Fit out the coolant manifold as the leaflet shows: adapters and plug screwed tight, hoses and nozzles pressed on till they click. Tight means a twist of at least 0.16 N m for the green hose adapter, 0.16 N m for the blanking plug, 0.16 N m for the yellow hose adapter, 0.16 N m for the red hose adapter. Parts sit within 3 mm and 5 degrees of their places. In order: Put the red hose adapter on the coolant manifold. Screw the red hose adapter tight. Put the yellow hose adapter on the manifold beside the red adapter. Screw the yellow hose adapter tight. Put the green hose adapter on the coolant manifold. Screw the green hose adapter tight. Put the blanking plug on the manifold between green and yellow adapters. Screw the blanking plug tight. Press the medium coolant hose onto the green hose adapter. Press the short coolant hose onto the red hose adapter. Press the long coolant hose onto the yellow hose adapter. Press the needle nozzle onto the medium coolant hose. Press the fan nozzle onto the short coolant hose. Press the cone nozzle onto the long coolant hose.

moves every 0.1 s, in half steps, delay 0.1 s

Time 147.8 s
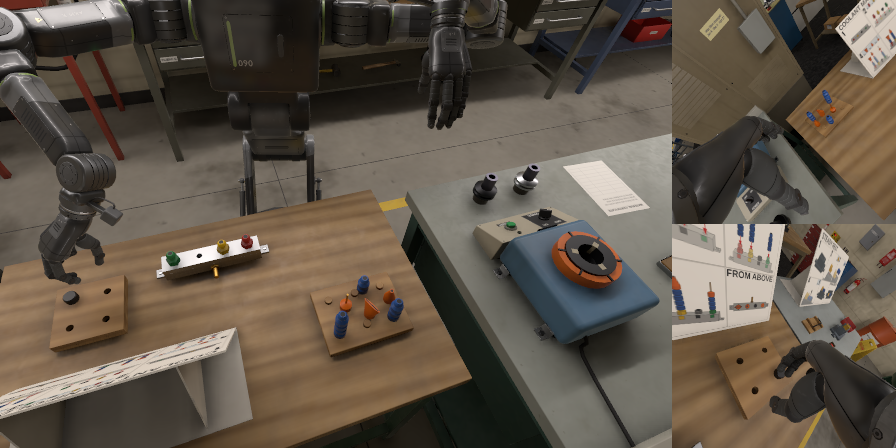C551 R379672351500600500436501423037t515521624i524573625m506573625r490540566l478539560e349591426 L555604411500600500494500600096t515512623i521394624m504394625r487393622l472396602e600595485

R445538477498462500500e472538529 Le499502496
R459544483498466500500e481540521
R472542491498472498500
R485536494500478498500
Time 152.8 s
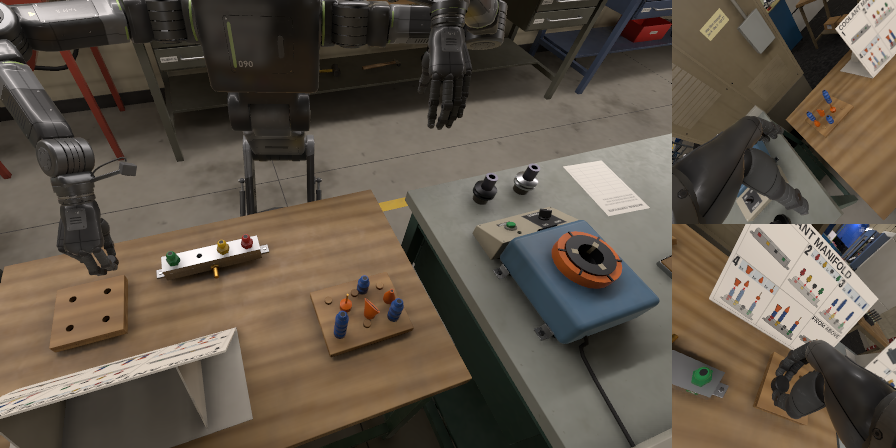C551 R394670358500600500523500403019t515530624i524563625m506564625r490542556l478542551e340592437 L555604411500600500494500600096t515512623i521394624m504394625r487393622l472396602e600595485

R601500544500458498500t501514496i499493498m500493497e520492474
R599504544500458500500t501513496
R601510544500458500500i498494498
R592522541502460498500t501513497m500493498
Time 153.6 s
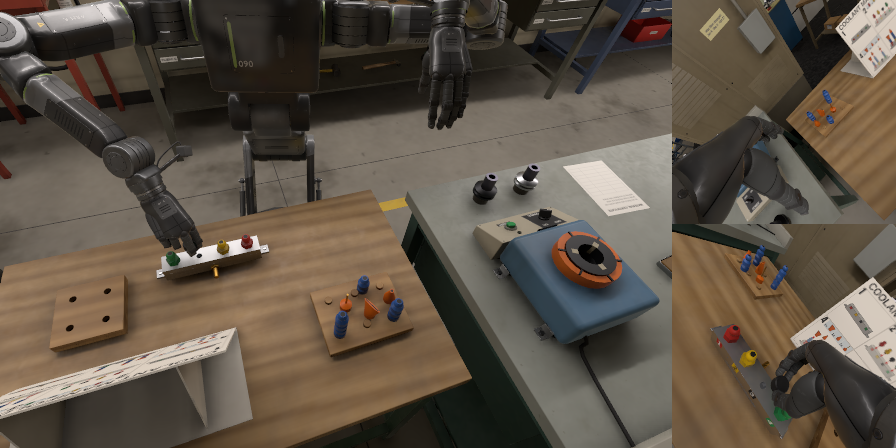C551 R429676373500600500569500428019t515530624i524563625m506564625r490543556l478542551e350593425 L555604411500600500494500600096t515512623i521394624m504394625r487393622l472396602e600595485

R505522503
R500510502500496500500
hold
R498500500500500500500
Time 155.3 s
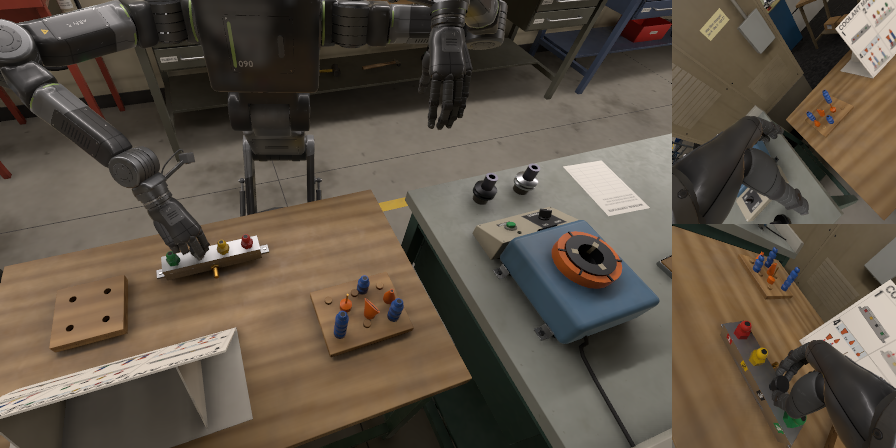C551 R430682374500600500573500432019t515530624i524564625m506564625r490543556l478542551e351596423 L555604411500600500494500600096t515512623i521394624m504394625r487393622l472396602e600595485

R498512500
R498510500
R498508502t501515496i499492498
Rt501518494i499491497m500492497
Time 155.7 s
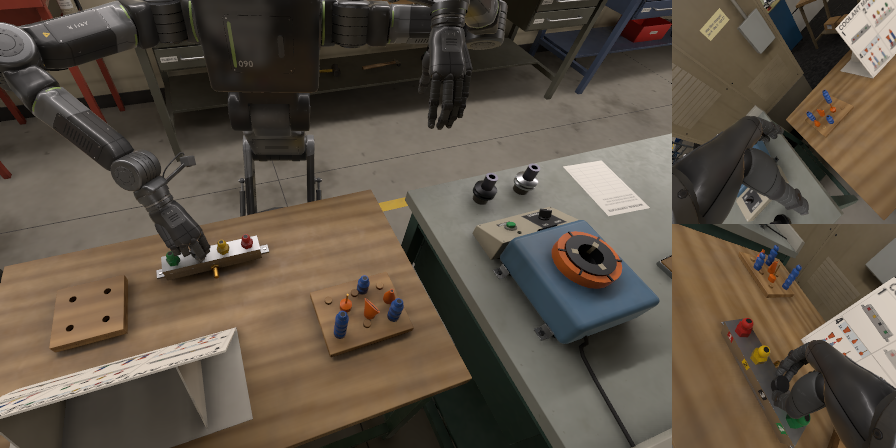C551 R430684374500600500573499432019t515529624i524563625m506564625r490543556l478542551e352597423 L555604411500600500494500600096t515512623i521394624m504394625r487393622l472396602e600595485

Rt501521493i498490497m500491497
Ri498489496m500490496
hold
R498506500t502521492
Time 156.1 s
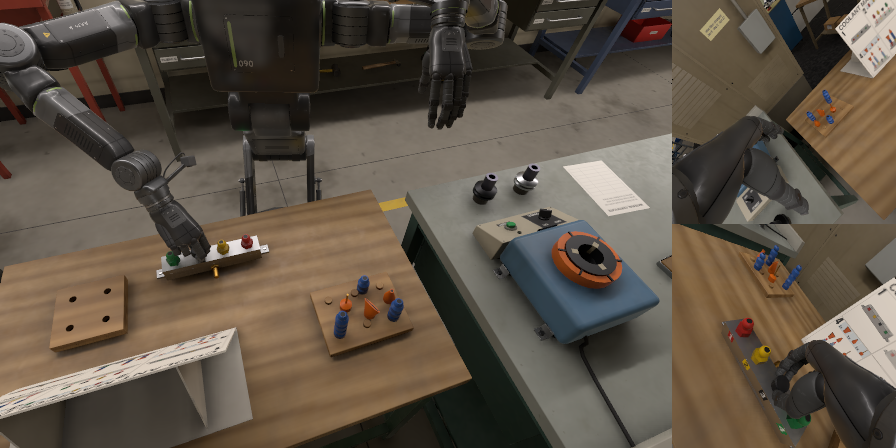C551 R430684374500600499573499432019t515530624i523563625m506564625r490543556l478542551e352597423 L555604411500600500494500600096t515512623i521394624m504394625r487393622l472396602e600595485

R498502498t502522492
R498500498
R500500500
hold
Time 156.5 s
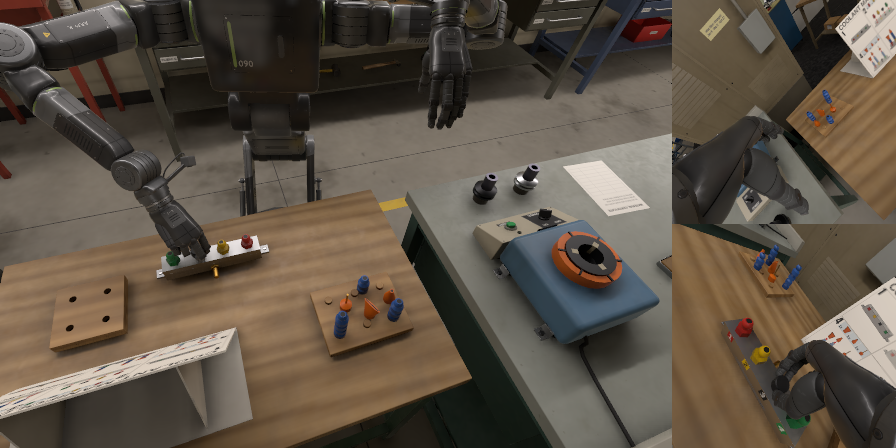C551 R430684373500600500573500432019t515530624i524563625m506564625r490543556l478542551e352597423 L555604411500600500494500600096t515512623i521394624m504394625r487393622l472396602e600595485

R501502504
hold
R497500505e500494500
R494500503
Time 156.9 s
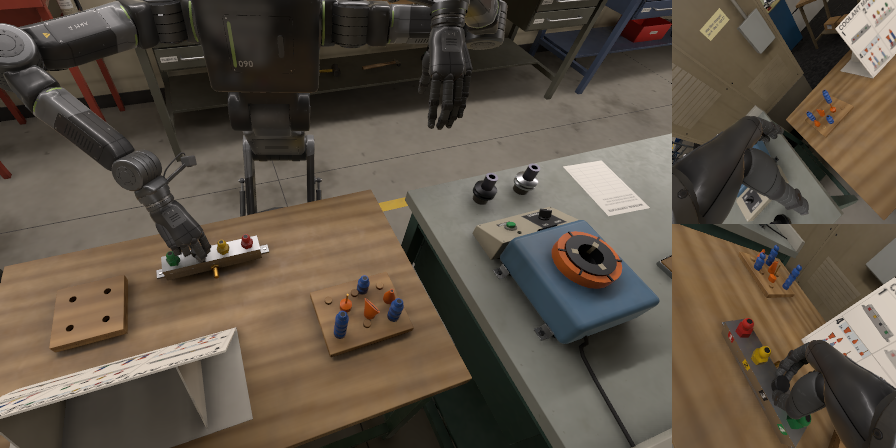C551 R430684374500600500573500432019t515530624i524563625m506564625r490543556l478542551e352597423 L555604411500600500494500600096t515512623i521394624m504394625r487393622l472396602e600595485

hold
R496502499t501514496i499493498m500493498
R495500497t501516495i498492497
R497500496t501518494i498490497m500491497
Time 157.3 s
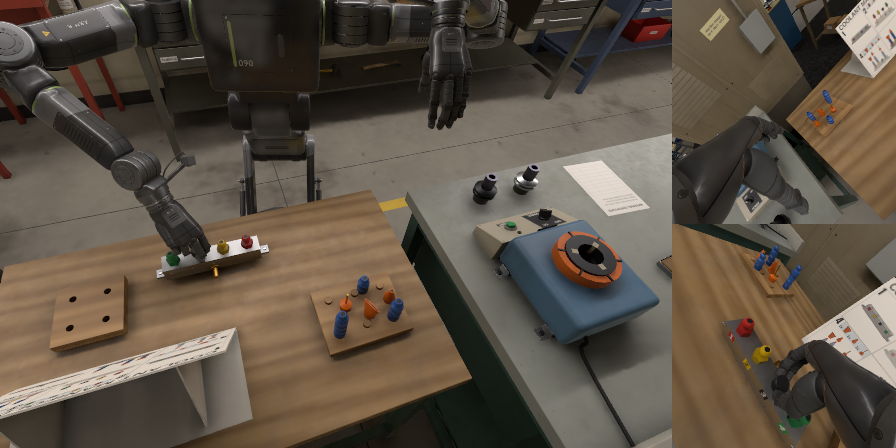C551 R430684374500600500573500432019t515530624i524563625m506564625r490543556l478542551e352596423 L555604411500600500494500600096t515512623i521394624m504394625r487393622l472396602e600595485

R499502496t502521493i498489496m500490496
R500504498m500489496
R498506500t502522492i498488496
R498506502t502523492m500489496
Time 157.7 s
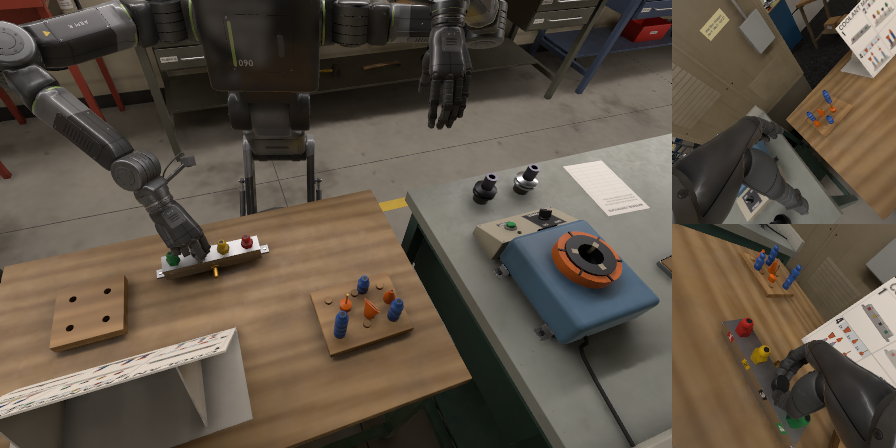C551 R430684373500600500573500432019t515530623i524563625m506564625r490543556l478542551e352596422 L555604411500600500494500600096t515512623i521394624m504394625r487393622l472396602e600595485

Ri498488496
hold
hold
R496500501
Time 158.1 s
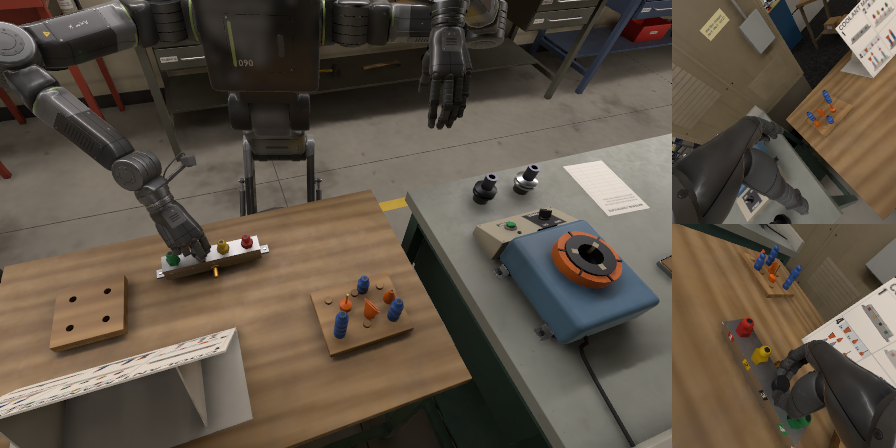C551 R430684374500600500573499432019t515530623i523563625m506564625r490543556l478542551e352596422 L555604411500600500494500600096t515512623i521394624m504394625r487393622l472396602e600595485

R496492501
R498486500
R500480500t502519494i498490497m500491497
R500484500t501514496i499492498m500493498
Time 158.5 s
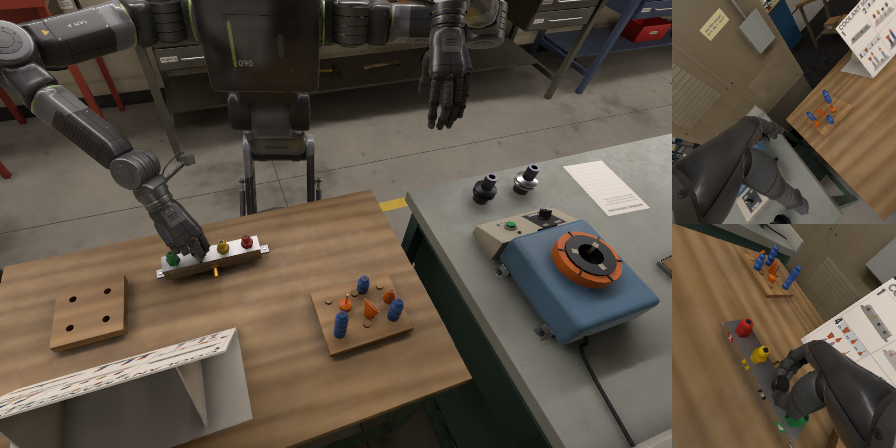C551 R430682374500600500573500432019t515530624i524563625m506564625r490543556l478542551e352596423 L555604411500600500494500600096t515512623i521394624m504394625r487393622l472396602e600595485

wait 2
Rt501513496
Ri498493498
R500500500m500494498
R500504500
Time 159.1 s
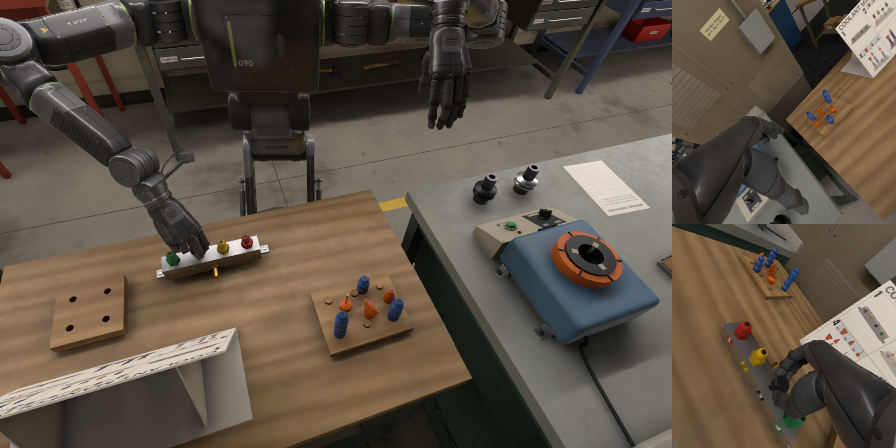C551 R430681374500600500573500432019t515530624i524563625m506564625r490543556l478542551e352595423 L555604411500600500494500600096t515512623i521394624m504394625r487393622l472396602e600595485

R500508500t501514496m500493497
R500512500
R500512502
R500512502t502515496i499492497
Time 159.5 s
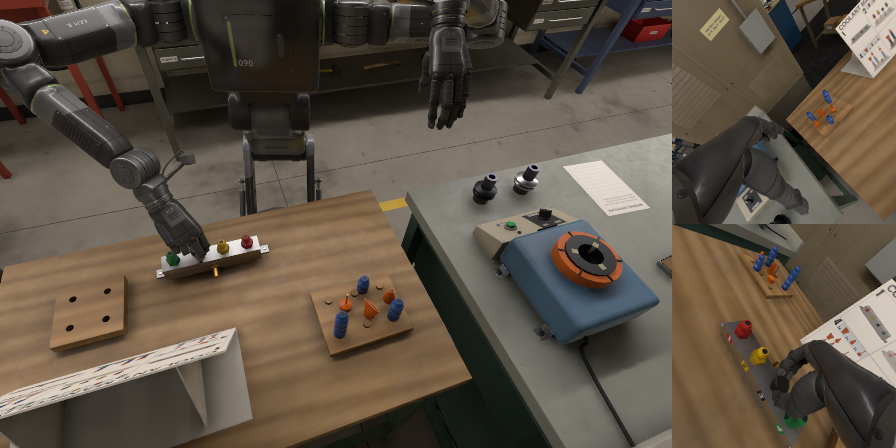C551 R430682373500600500573500432020t515530624i523564625m506564625r490543556l478542551e352596422 L555604411500600500494500600096t515512623i521394624m504394625r487393622l472396602e600595485

R498508500
hold
Rt501516495
Rt501517495i498491497m500492497
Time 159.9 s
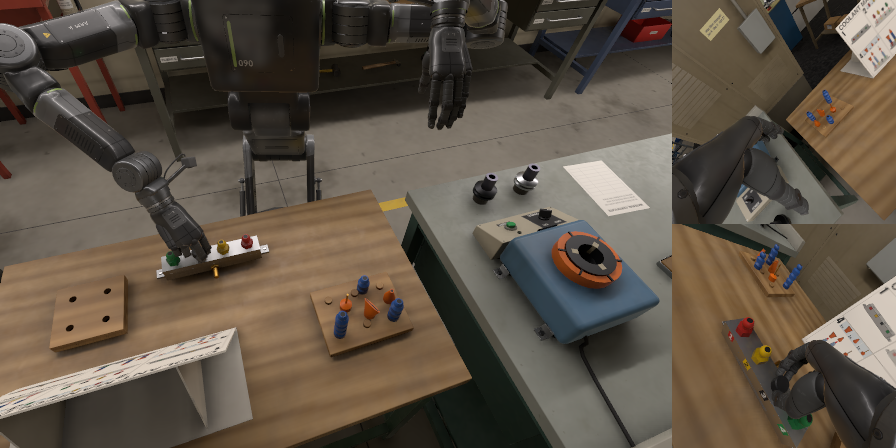C551 R430684374500600500573500432019t515530624i524563625m506564625r490543556l478542551e352597422 L555604411500600500494500600096t515512623i521394624m504394625r487393622l472396602e600595485

Rt501516495
R498500500500502500500
R498500502500512500500
R498500502502530502500
R500500502502560502500
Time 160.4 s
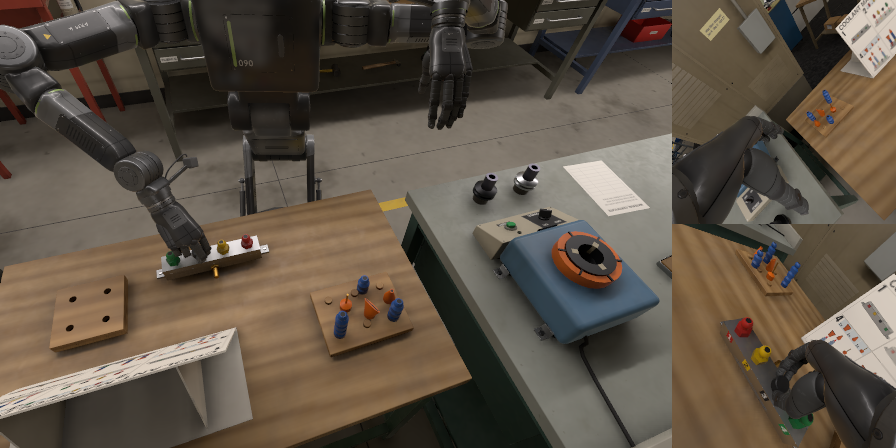C551 R430685374500600500570500428019t515530624i523563625m506564625r490543556l478542551e352598422 L555604411500600500494500600096t515512623i521394624m504394625r487393622l472396602e600595485

R500500500500588500500t503520493i499490497m500490496
R498500500498608500500t503523492i499489497m499489496
R500498500498618500500t504525491i498488496m499488495
R500498500500622500500t503524491
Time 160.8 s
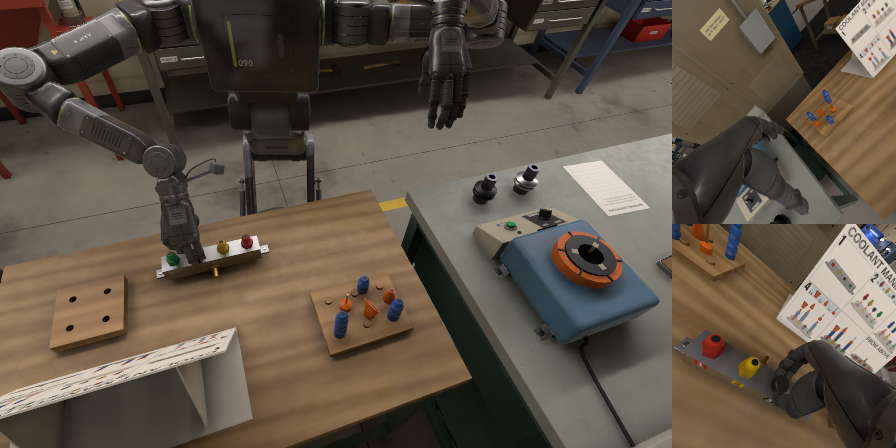C551 R430685374500600500518500402019t515530624i524563625m506564625r490543556l478542551e353608422 L555604411500600500494500600096t515512623i521394624m504394625r487393622l472396602e600595485

R500498500500624500500t503523492
R500498500500624502500t503522492m500489496
R500500500502622502500e599526453
R500500500502620502500t503521493i499489497e601486450
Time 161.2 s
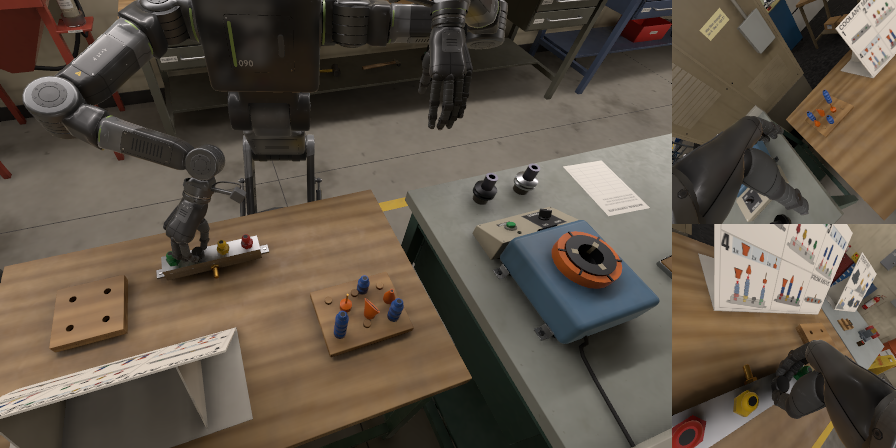C551 R431685373501600500439500421019t515530624i523563625m506564625r490543556l478542551e369617413 L555604411500600500494500600096t515512623i521394624m504394625r487393622l472396602e600595485

R500498500502622502500m500490496e598460453
R500498500502624502500t502520493i498490497e593448460
R498498500502624500500t502519494i498490497e582448470
R498498500500624500500t502518494m500491497e571450478
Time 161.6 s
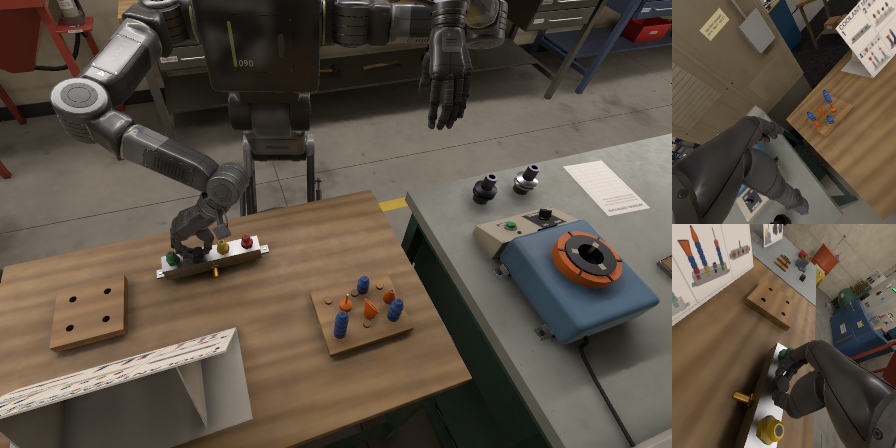C551 R430685373500600500400500491019t515530624i524563625m506564625r490543556l478542551e387612405 L555604411500600500494500600096t515512623i521394624m504394625r487393622l472396602e600595485

R498498500500622500500i498490497e553474487
R500498500500622500500i498491497
R498498500500620498500t503517495
R498498500500622498500
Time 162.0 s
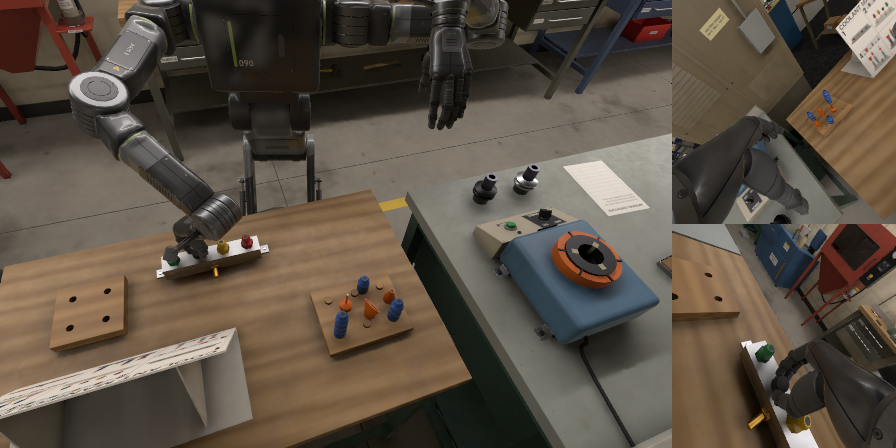C551 R430685373499600500426499568019t515530624i524564625m507565625r490543556l478542551e397607402 L555604411500600500494500600096t515512623i521394624m504394625r487393622l472396602e600595485

R498498500500622498500
R498498500500622498500
R498498500500620498500
R498498502500620500500
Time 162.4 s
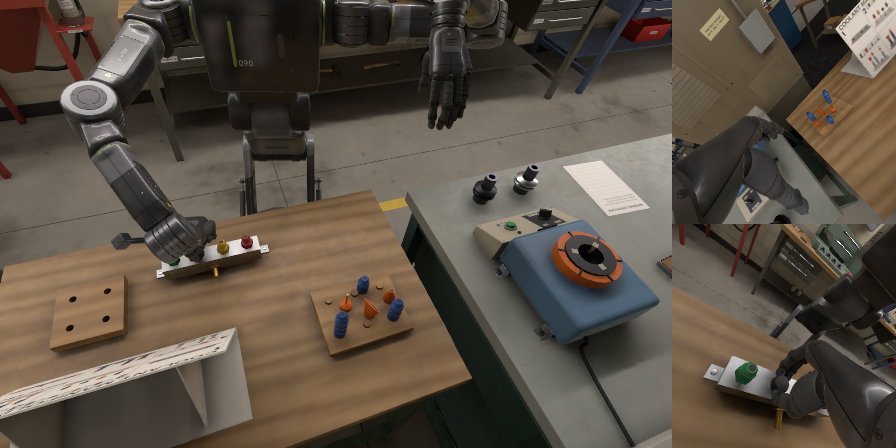C551 R430685373500600500500500600019t516530624i524564625m507565625r490543556l478542551e391612404 L555604411500600500494500600096t515512623i521394624m504394625r487393622l472396602e600595485

R498498502500620500500
R498498502498622500500t500513496i499492497m500493497
R498498502498624498500t500511497i499493498m500495498
R498498502498622498500t500513496i499492498m500494498
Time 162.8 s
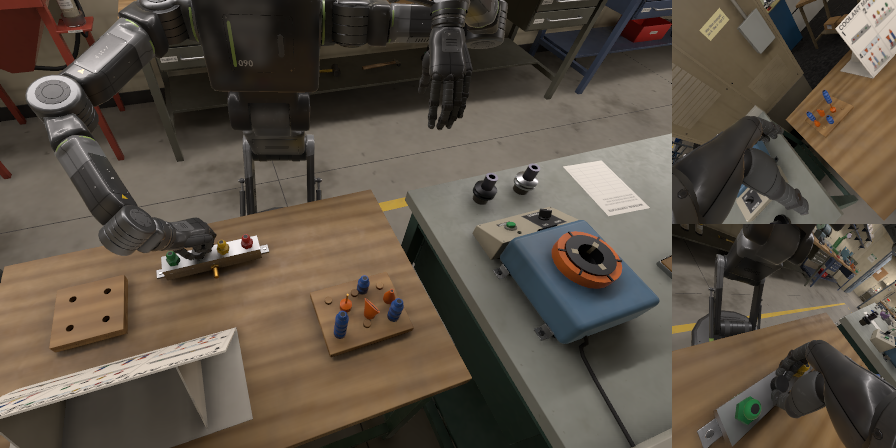C551 R430685373499600500573501568020t516530624i524564625m507564625r490543556l478542551e373614410 L555604411500600500494500600096t515512623i521394624m504394625r487393622l472396602e600595485

R498498502500622498500t500516495i498491497m499493497
R498498502500602498500t501518494m499491497
R498496500500576498500t502519494i498490497
R500496500500544498500m500490496
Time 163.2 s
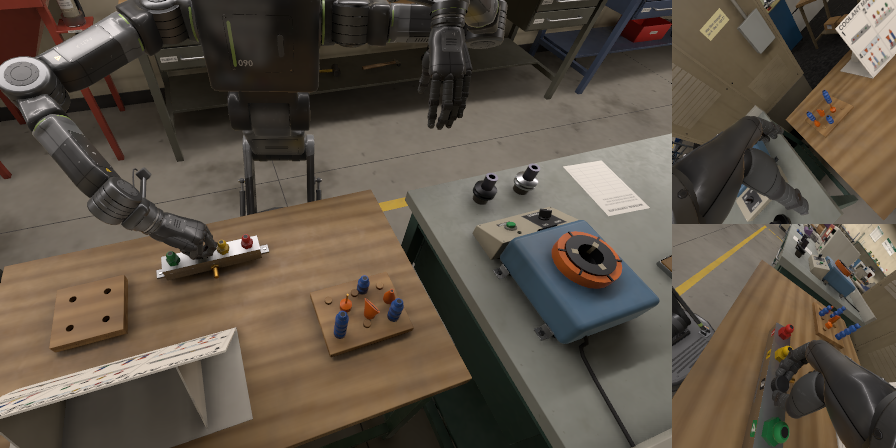C551 R430685374500600500600500500019t514530624i523563625m506564625r490543556l478542551e355612421 L555604411500600500494500600096t515512623i521394624m504394625r487393622l472396602e600595485

Rt503519494
R500496500500504500500
hold
hold
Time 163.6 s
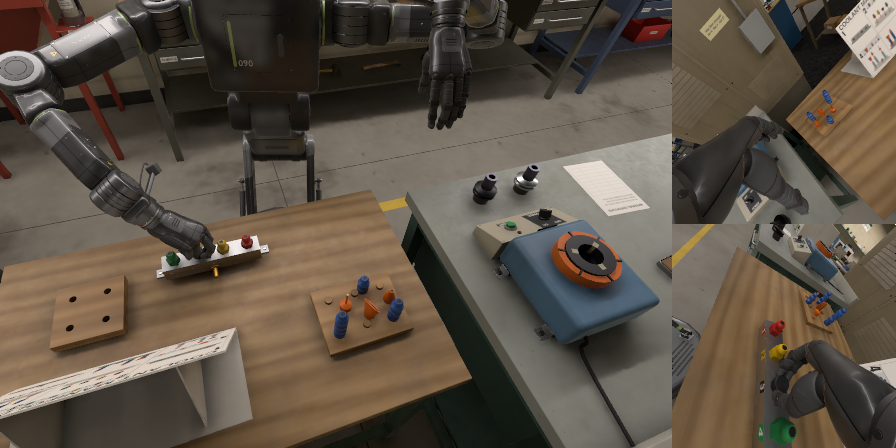C551 R430685373500600500599500486019t515530624i524563625m507564625r490543556l478542551e352610423 L555604411500600500494500600096t515512623i521394624m504394625r487393622l472396602e600595485

Rt501512497i499494498m500494498
R500498498t500503500i500499500m500499500
R500498498500498500500t500499500i500501500m500501500
R498498498500496500500t500499500i500502500m500502500
R498498500500492500500t500499500i500502500m500502500
R498498500500482500500t500498500i500502500m500503500
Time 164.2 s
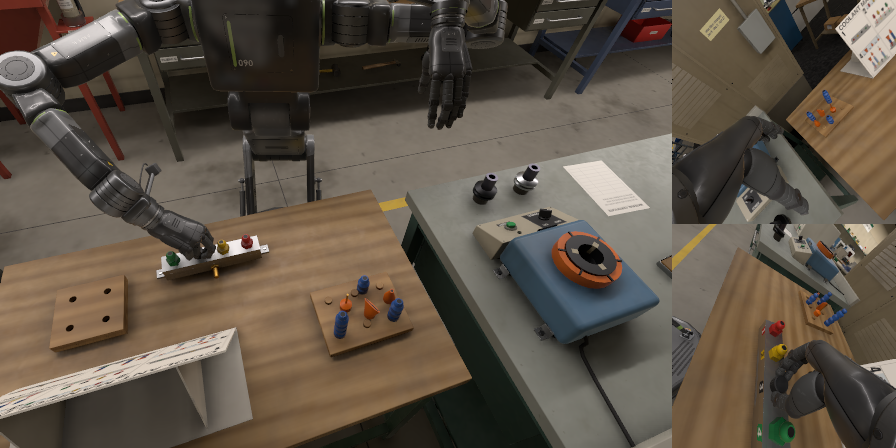C551 R430684373500600500599500488023t515527625i524565625m507566626r490543556l478542551e353610423 L555604411500600500494500600096t515512623i521394624m504394625r487393622l472396602e600595485

R498500500500448500500t500495500i500505500m500505500r500499502l500499501
R498500500500412500500r500497503l501498505
R500500500500390500500r500499505l500499504
R502498500500386500500r500499503l501498504
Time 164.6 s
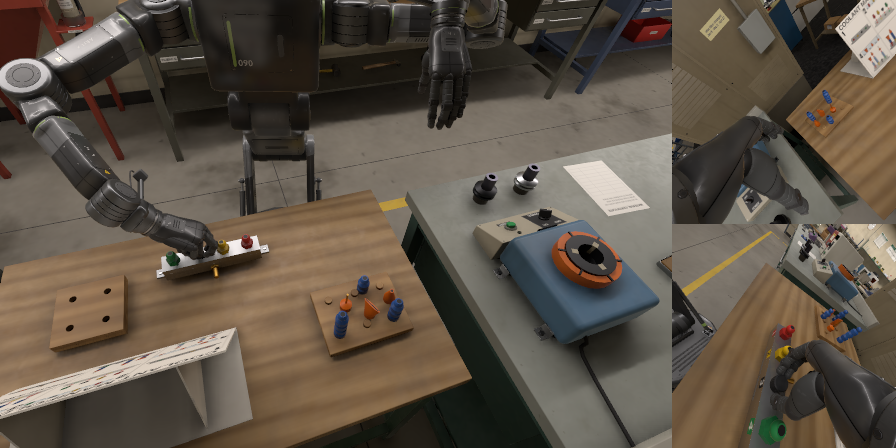C551 R430685373500600500598500520032t515523625i524570625m507570626r490542557l478541552e358613419 L555604411500600500494500600096t515512623i521394624m504394625r487393622l472396602e600595485

R502500500500384500500i500501500r500501505l500499504
R500498502500384500500r500499505l501499504
R498498502500384502500r500499505
R498498502500386502500
